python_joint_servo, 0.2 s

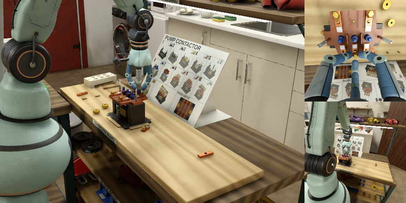R joints -2 11 125 5 36 -62, 368 25 142, 1 6 -100, 51 86 5, 18, tips 0 -17 147, 15 9 147, -15 8 147. Torso joints 283. Base. Camera -238 -1069 589, 48 79 -37, 86 -52 0
arm.servo_j([-0.028, 0.198, 2.187, 0.094, 0.621, -1.079])
arm.gripper.move(0.018)
arm.move_thumb(0.000, -0.017, 0.147)
arm.move_index(0.015, 0.009, 0.147)
arm.move_middle(-0.015, 0.008, 0.147)
torso.move(0.283)
base.move(0.000, 0.000, 0.000)

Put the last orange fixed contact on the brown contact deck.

arm.servo_j([-0.028, 0.178, 2.177, 0.091, 0.651, -1.074])
arm.move_middle(-0.014, 0.008, 0.147)
